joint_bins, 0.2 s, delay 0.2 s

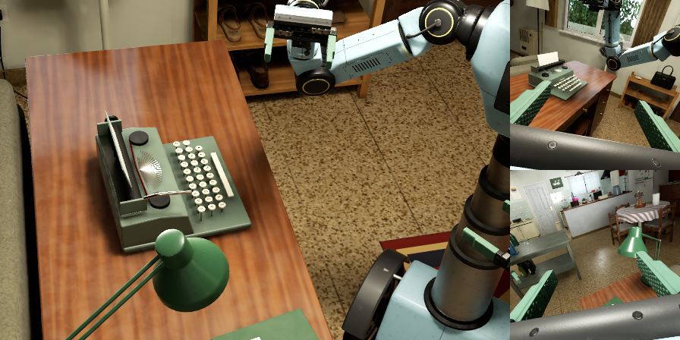R joints 24 47 34 125 -100 77 -3, 426 -391 547, 90 42 -12, 43 -90 1, 104. L joints 46 19 -25 83 -60 87 -63, 453 41 385, -31 -95 -7, -95 32 -3, 110. Torso joints 332. Camera 1549 138 1431, -64 -34 -69, -52 85 6

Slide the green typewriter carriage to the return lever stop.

119 129 125 125 109 133 145 222 128 128 128 128 128 128 128 255 128
